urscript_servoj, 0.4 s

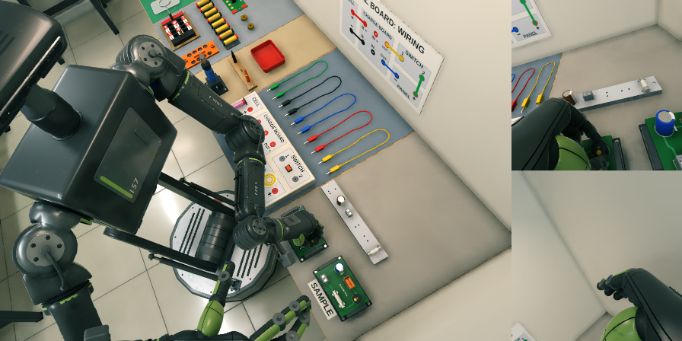R joints 46 44 -1 123 -105 74 -104, 464 -175 1278, 20 90 -39, 98 -16 13, 96, tips 15 -12 123, 21 106 124, 4 106 125, -13 107 122, -28 104 102. L joints 37 1 -66 89 -10 -110 122, 474 -8 841, 30 -15 -94, -51 -86 -3, 5, tips 15 -35 122, 15 -65 125, 7 -45 62, -10 -43 56, -22 -42 51. Torso joints 460. Camera 558 -192 1749, -30 34 -89, 94 29 -20
servoj([0.8016, 0.7749, -0.0150, 2.1533, -1.8397, 1.2927, -1.8166]) # right
rq_move(0) # right
set_thumb([0.015, -0.012, 0.123]) # right
set_index([0.021, 0.106, 0.124]) # right
set_middle([0.004, 0.106, 0.125]) # right
set_ring([-0.013, 0.107, 0.122]) # right
set_little([-0.028, 0.104, 0.102]) # right
servoj([0.6397, 0.0171, -1.1475, 1.5609, -0.1685, -1.9163, 2.1245]) # left
rq_move(241) # left
set_thumb([0.015, -0.035, 0.122]) # left
set_index([0.015, -0.065, 0.125]) # left
set_middle([0.007, -0.045, 0.062]) # left
set_ring([-0.010, -0.043, 0.056]) # left
set_little([-0.022, -0.042, 0.051]) # left
set_torso([0.460])

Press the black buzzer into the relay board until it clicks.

servoj([0.8028, 0.7720, -0.0199, 2.1432, -1.8413, 1.2902, -1.8236]) # right
servoj([0.6241, 0.0126, -1.1512, 1.5055, -0.1780, -1.8610, 2.1392]) # left
rq_move(255) # left
set_thumb([0.022, -0.075, 0.099]) # left
set_index([0.025, -0.019, 0.098]) # left
set_little([-0.022, -0.042, 0.052]) # left
